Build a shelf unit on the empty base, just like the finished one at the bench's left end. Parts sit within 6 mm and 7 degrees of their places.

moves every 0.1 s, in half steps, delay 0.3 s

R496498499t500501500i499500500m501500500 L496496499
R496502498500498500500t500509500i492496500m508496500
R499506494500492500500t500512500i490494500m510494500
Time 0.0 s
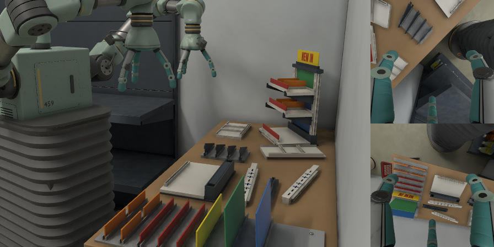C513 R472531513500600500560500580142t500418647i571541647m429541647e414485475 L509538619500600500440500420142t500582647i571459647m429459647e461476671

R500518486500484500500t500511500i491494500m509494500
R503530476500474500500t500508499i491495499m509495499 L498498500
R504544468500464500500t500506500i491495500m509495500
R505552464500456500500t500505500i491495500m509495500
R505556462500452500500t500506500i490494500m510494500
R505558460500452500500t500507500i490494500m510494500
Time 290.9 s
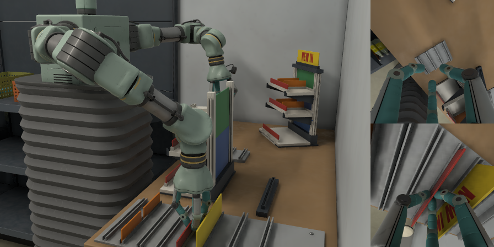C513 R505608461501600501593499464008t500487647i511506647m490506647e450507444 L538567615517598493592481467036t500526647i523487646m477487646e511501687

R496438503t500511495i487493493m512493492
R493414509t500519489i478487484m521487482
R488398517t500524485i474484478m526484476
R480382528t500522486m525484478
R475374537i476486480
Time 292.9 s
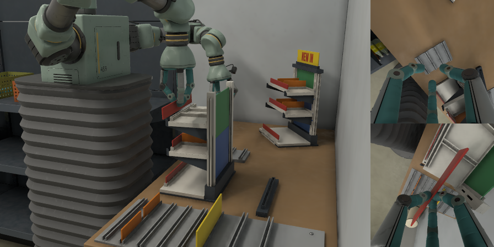C513 R496543509502600502593498464000t500490646i506504644m496504645e449465454 L538567615517598493592481467036t500526647i523487646m477487646e511501687

R515516621
R512514594502500498500
R508512567
R502506534
R498502514
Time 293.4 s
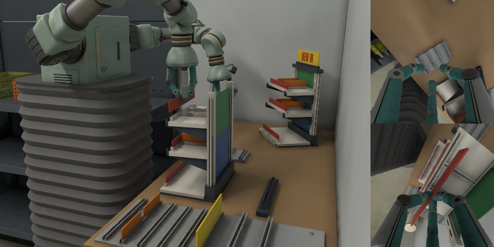C513 R500545537503600502593498464000t500490646i506504644m496504645e469463473 L538567615517598493592481467036t500526647i523487646m477487646e511501687

R498498502
hold
hold
hold
hold
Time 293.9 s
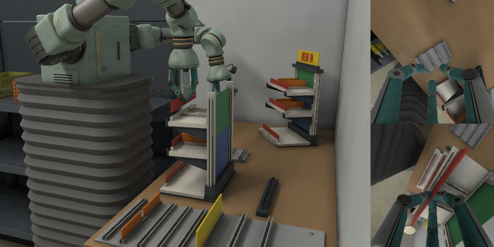C513 R501547543504600503593498464000t500490646i506504644m496504645e474465480 L538567615517598493592481467036t500526647i523487646m477487646e511501687

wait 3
R496498498
R495498495
hold
R496498498
hold
hold
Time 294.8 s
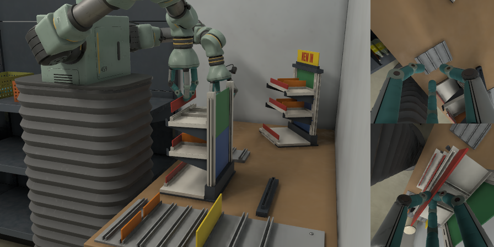C513 R501547543504600503593498464000t500490646i506504644m496504645e474465479 L538567615517598493592481467036t500526647i523487646m477487646e511501687

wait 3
R498506500500498502500
R498514502498496504500
R498520502
R498520500
R497514496500498502500
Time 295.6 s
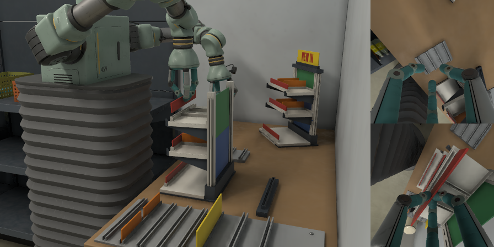C513 R501547543503600503593498464000t500490646i506504644m496504645e474465480 L538567615517598493592481467036t500526647i523487646m477487646e511501687

R495508491
R495504493498500502500
R497506496496500501500
R498510500494500501500
R500512502494500501500
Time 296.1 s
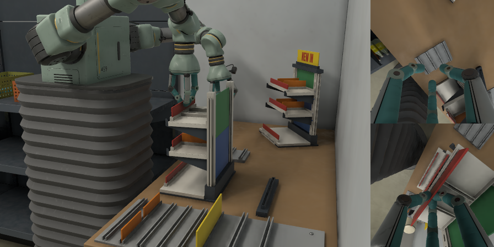C513 R501551543501600502594500466000t500490646i506504644m496504645e476467480 L538567615517598493592481467036t500526647i523487646m477487646e511501687

R500510502
R500506500
R498502498
hold
hold
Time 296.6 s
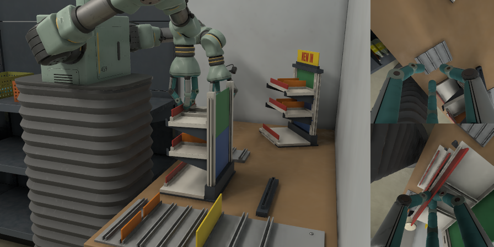C513 R501553543500600498594499466000t500490646i506504644m496504645e478467483 L538567615517598493592481467036t500526647i523487646m477487646e511501687

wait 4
Rt500511494i487492491m513492490
Rt500501500i499500500m501500500
Rt500499500i501501500m499501500
Rt500498500i502501500m498501500
Rt500497499i503501499m497501499
Rt500492499i507504500m491505500
Rt500484500i512506501m485508501
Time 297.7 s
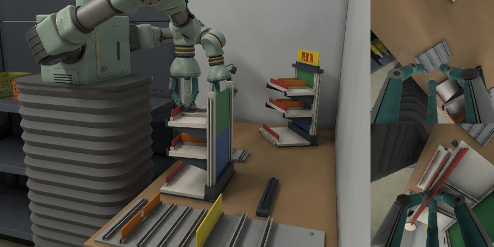C513 R501553543500600498594499466004t500488646i508506645m494505646e478468483 L538567615517598493592481467036t500526647i523487646m477487646e511501687

Rt500489501i512506502
Rm491504501
hold
R496492499
R498484500i501501500m499500500
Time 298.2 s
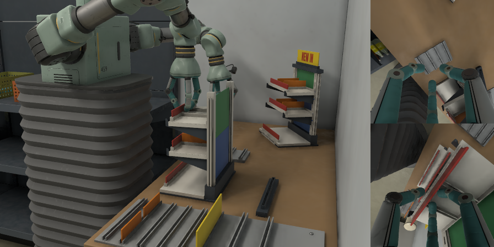C513 R501554543500600498594499466033t500474646i520512646m480513646e478468483 L538567615517598493592481467036t500526647i523487646m477487646e511501687

R496470499
R496454498500502500500
R495446491500508500500i501500500
R494448485502518500500
R491462475502528500500
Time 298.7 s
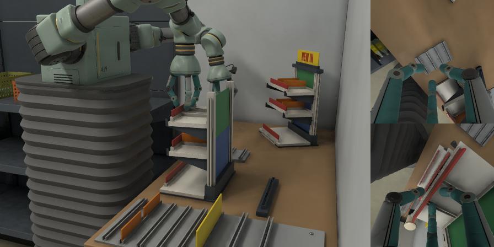C513 R501550543500600498594499466036t500474647i522513646m478513647e477466483 L538567615517598493592481467036t500526647i523487646m477487646e511501687

R488478464502540500500
R487488458500546500500
R487494456500550500500
R487496456500550500500e476496471
R487498456500550500500
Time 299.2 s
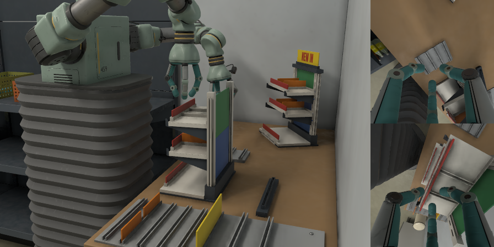C513 R500543539500600499587500450036t500474647i523513646m478513647e472462479 L538567615517598493592481467036t500526647i523487646m477487646e511501687

R487498456500550500500
R487498456500550500500
R488498454500550500500
R488500454498550500500
R487502456498550498500
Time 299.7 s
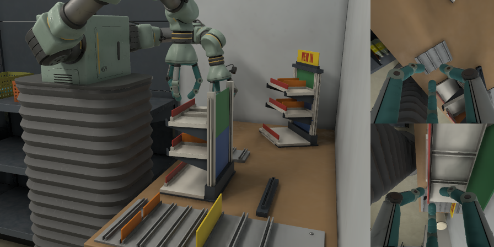C513 R498543530499600499564500423036t500474647i523513646m478513647e467461472 L538567615517598493592481467036t500526647i523487646m477487646e511501687

R489504458498550498500
R489506458498550498500
R489506458498550498500
R487508460498550498500
R487510460500550498500
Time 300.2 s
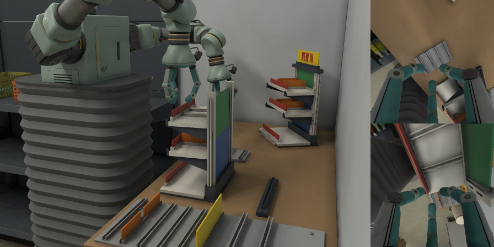C513 R496544520500600499529499404036t500474647i523513646m478513647e460463464 L538567615517598493592481467036t500526647i523487646m477487646e511501687

R485514462500550498500
R487516462500550498500
R486518464498550498500
R486520466500550498500
R484524468500550498500
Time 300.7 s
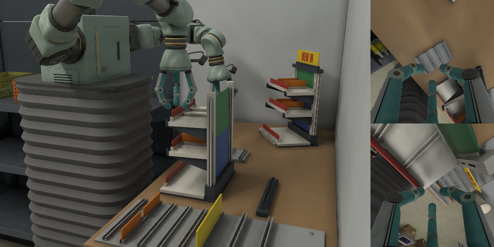C513 R494546513500600499497499400036t500474647i523513646m478513647e456465459 L538567615517598493592481467036t500526647i523487646m477487646e511501687

R484528470500550498500e483520478
R484530470500550498500e486520482
R483532472500550500500
R483534472500550500500
R481538473502550500500
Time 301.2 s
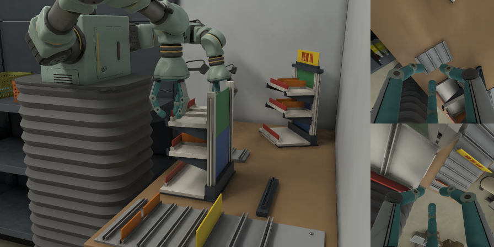C513 R491552505501600498458499409036t500474647i523513646m478513647e451469453 L538567615517598493592481467036t500526647i523487646m477487646e511502687

R481540475502550500500
R481542477502550500500
R480544479500548500500
R480546479500550500500
R480548479502550500500
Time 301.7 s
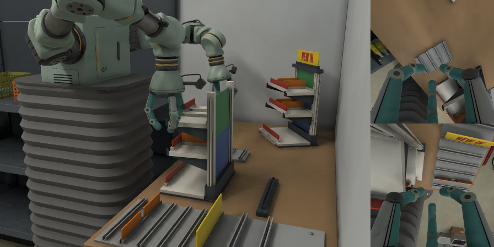C513 R488560500500600499429499430036t500474647i523513646m478513647e448476448 L538567615517598493592481467036t500526647i523487646m477487646e511502687

R480548479502550500500
R478550479502550502500
R478552479500550502500
R480552479500550502500
R480554479500550500500
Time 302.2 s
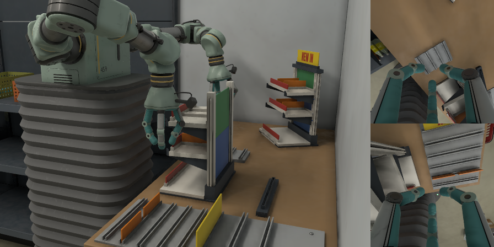C513 R485570496499600500409499459036t500474647i523513646m478513647e445484444 L538567615517598493592481467036t500526647i523487646m477487646e511502687

R480552479500550500500
R480554479500550498500e485544488
R480552479498550498500
R480554479498550498500
R480552479498548500500
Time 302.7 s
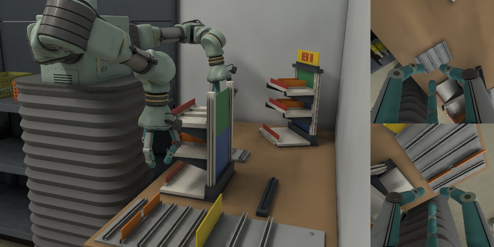C513 R481582491498600501400498494036t500474647i523513646m478513647e442494441 L538567615517598493592481467036t500526647i523487646m477487646e511502687

R484550480500546500500
R486540482500538498500
R490530487498530498500
R491518493498518498500
R494508497
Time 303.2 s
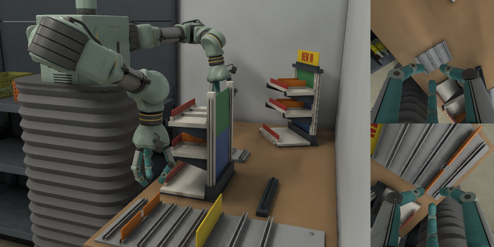C513 R478593487499600500404499528036t500474647i523513646m478513647e438503438 L538567615517598493592481467036t500526647i523487646m477487646e511501687

hold
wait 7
R500498502
hold
hold
R498498502
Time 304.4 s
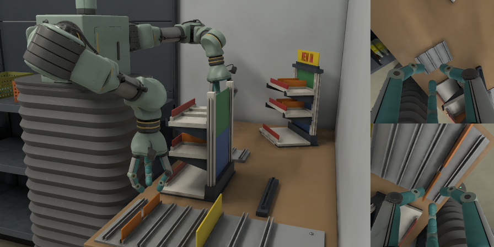C513 R477595486500600500407500535036t500474647i523513646m478513647e437505438 L538567615517598493592481467036t500526647i523487646m477487646e511501687

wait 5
R498506500t500505500i496498500m504498500
R498516502
R498532502t500505500m504498500
R498544502500502500500t500505500i496498500m504497500
R498548500t500505500i496498500m504497500
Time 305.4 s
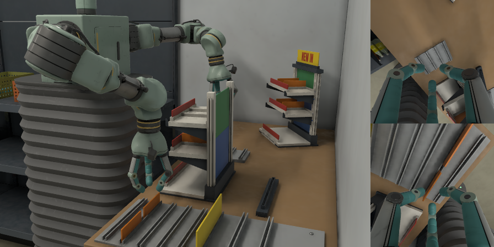C513 R477596487500600500406500535032t500476647i521512646m479512647e437505438 L538567615517598493592481467036t500526647i523487646m477487646e511501687

R498546500t500505500i496498500m504497500e513524506
R498534502t500505500i496498500m505498500
R498524502t500505500i496498500m505498500
R498512502t500505500i496498500m505498500
Rt500505500i496498500m505497500
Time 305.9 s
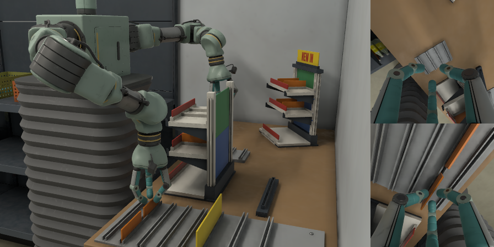C513 R477605487500600500407500536017t500484647i515509646m485508647e440511439 L538567615517598493592481467036t500526647i523487646m477487646e511501687

Rt500505500i496497500m505497500
Rt500500499i496497500m505497500
Rt500499499i500499500m506496499
Rt500507497i495496497m507495496
Rt500516492i484491489m516489487
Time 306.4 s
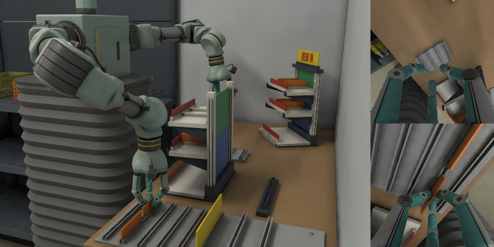C513 R477607487500600500407500536007t500489647i511507647m491506648e440512439 L538567615517598493592481467036t500526647i523487646m477487646e511501687

R498496500t500524487i475486481m524485479
R498490500t500525485i475485479m525483477
R498480500t500524485i477485481
R498460502
R498442504
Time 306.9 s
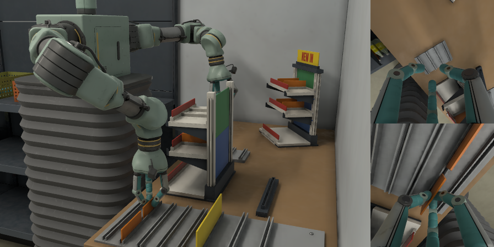C513 R477607487500600500407500536000t500491646i506505645m495505646e440512439 L538567615517598493592481467036t500526647i523487646m477487646e511501687

R503422508502506502500i476485480
R508406515502514502500
R515390524502526502500
R518380533500536502500m523483479e521436513
R519374539500542502500
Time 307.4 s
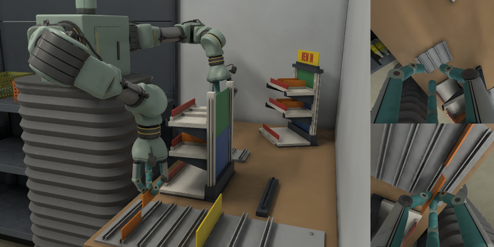C513 R477597487500600500407500538000t500491646i506505645m496505646e439507438 L538567615517598493592481467036t500526647i523487646m477487646e511501687

R519370541498546502500
R519370539498546502500
R519370539498548500500
R521376539498548498500
R523382541498548498500e526434530
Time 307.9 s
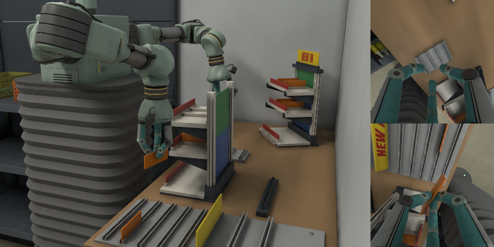C513 R482573494499600500421499561000t500491646i506505645m496505646e441495440 L538567615517598493592481467036t500526647i523487646m477487646e511501687

R526394546500546498500e534438537
R532404550500546498500
R535418559502548500500
R540432564502548500500
R543448570504548502500
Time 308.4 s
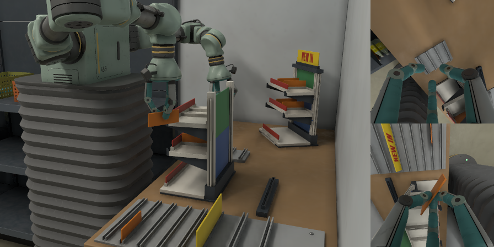C513 R487548503500600499446500584000t500491646i506505645m496505646e446481446 L538567615517598493592481467036t500526647i523487646m477487646e511501687

R549462575503546504500
R552476581503546504500
R552490583503546504500
R554502585501548504500
R554514585501548504500m522482480
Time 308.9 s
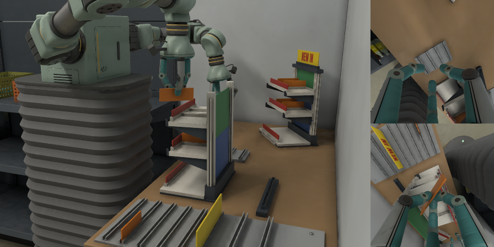C513 R496536517498600501477499597000t500491646i506505645m496505646e458473456 L538567615517598493592481467036t500526647i523487646m477487646e511501687

R556524584499548504500
R554532581500546502500
R551536577498544502500
R543536570498540500500
R534530553498532500500
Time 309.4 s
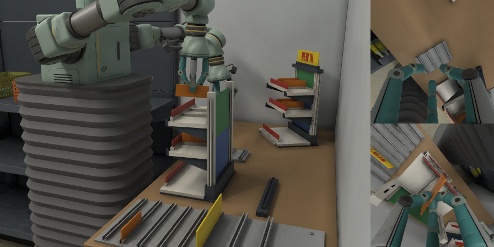C513 R509539536495600503514498599000t500491646i506505645m495505646e476476474 L538567615517598493592481467036t500526647i523487646m477487646e511501687

R523520537498522500500
R510510517500512500500
R503504506t500524484
R498500500500502498500
hold
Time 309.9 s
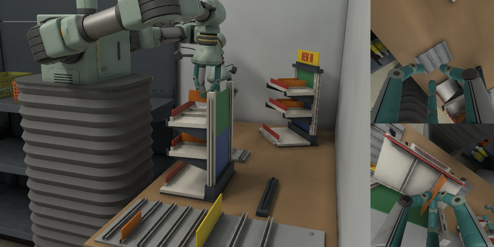C513 R516545547494600502535500594000t500491646i506505645m495505646e484480484 L538567615517598493592481467036t500526647i523487646m477487646e511501687

hold
Rm521483481
hold
hold
hold
hold
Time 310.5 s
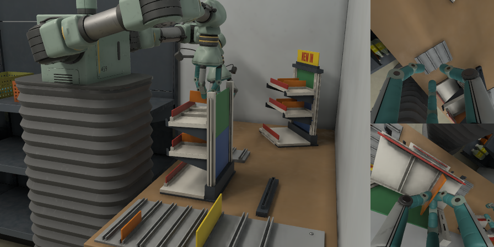C513 R517545548495600502536500593000t500491646i506505645m495505646e484481485 L538567615517598493592481467036t500526647i523487646m477487646e511501687

R496496498
hold
hold
R496498498
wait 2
R494508497
R494516497
R494522497
R496520498
R500514498
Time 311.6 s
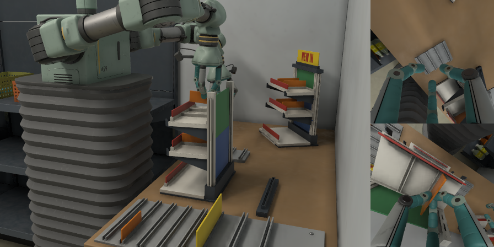C513 R516546547495600502536500593000t500491646i506505645m495505646e484482485 L538567615517598493592481467036t500526647i523487646m477487646e511501687

R502508496498500498500m520482482
R500506498497500492500
R496506499494500487500
R494508501494500485500
R494508499496500487500
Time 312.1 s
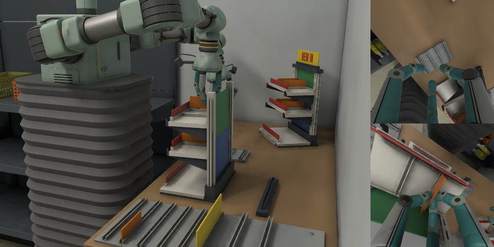C513 R517550547495600502536500593000t500491646i506505645m495505646e485484485 L538567615517598493592481467036t500526647i523487646m477487646e511501687

R496506499
R496504498
R498502498
Rt500523486m525483478
hold
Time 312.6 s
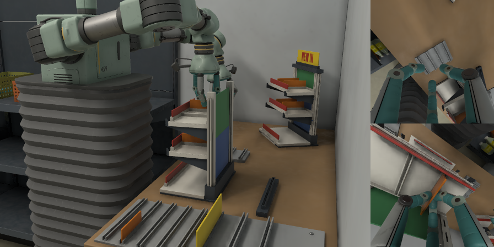C513 R517552547504600499536500593000t500491646i506505645m495505646e485483485 L538567615517598493592481467036t500526647i523487646m477487646e511501687

hold
hold
hold
hold
hold
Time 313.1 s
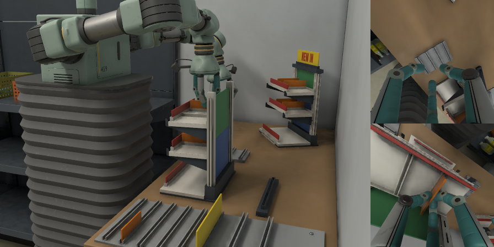C513 R517552547504600499536500593000t500491646i506505645m496505646e485484484 L538567615517598493592481467036t500526647i523487646m477487646e511501687

hold
hold
hold
hold
hold
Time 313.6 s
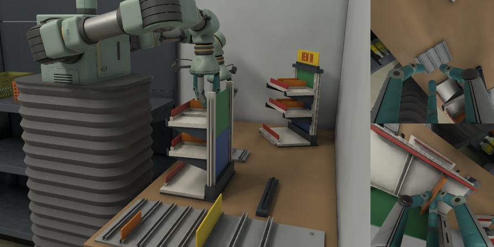C513 R517552547504600499536500593000t500491646i506505645m496505646e485484484 L538567615517598493592481467036t500526647i523487646m477487646e511501687

Rt500522486i478485481m523484479
Rt500511494i489492492m512491491
Rt500499500i500500501m500500501
Rt500498500i501501500m499501500
Rt500498500i502501500m498501500
Rt500497499i503501499m497501499
Rt500492500i508504500m491504500
Rt500484500i513506501m484507500
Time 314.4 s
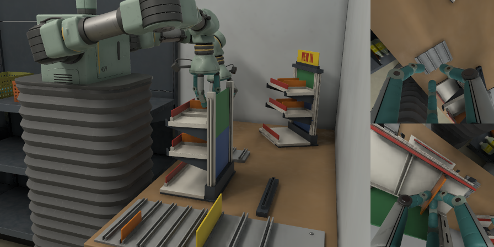C513 R517552547504600499536500593004t500489647i508507646m494507647e485484484 L538567615517598493592481467036t500526647i523487646m477487646e511501687

Rt500488500
Rt500493500m491504500
Ri504501501
hold
hold
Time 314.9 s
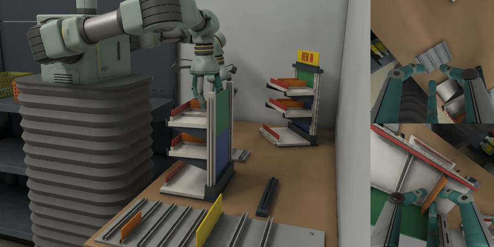C513 R517552547504600499536500593029t500475647i518512646m482512646e485484484 L538567615517598493592481467036t500526647i523487646m477487646e511501687

R496492499
R496484499
R494468497
R491450493500496500500
R485442478500490500500
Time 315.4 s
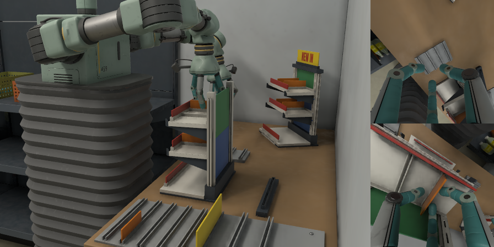C513 R517552547504600499536500593036t500474647i522513647m478514646e485484484 L538567615517598493592481467036t500526647i523487646m477487646e511501687

R475442457498482498500
R462456431498470500500
R453470409498460500500
R445486396500454500500
R439500393500452500500
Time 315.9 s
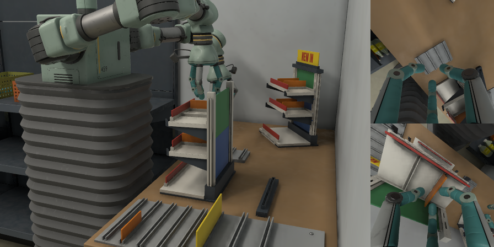C513 R515542543504600498530500595036t500474647i522513647m478514646e480476479 L538567615517598493592481467036t500526647i523487646m477487646e511501687

R435512395500450502500
R432522399500450502500e418508417
R432532401500450502500
R432542403500450502500
R432552403500450502500
